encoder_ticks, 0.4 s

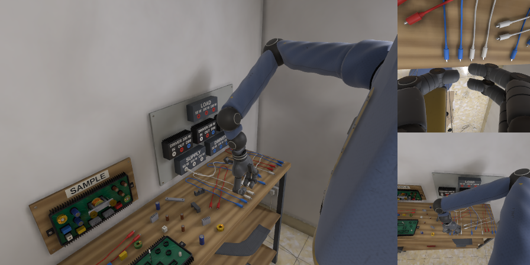R joints 95 36 -123 126 -75 -11 -89, 520 -238 88, -7 -21 -98, -4 -98 21, 13, tips 0 -19 158, 15 17 160, -15 17 160. Torso joints 834. Base. Camera 113 538 750, 60 -70 -40, -77 -63 -6
3126,2455,644,3487,1192,1924,1041,13,0,-19,158,15,17,160,-15,17,160,834,0,0,2048

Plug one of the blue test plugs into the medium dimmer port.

3096,2448,620,3483,1216,1886,1051,16,0,-21,158,15,19,160,-15,18,160,831,0,0,2048
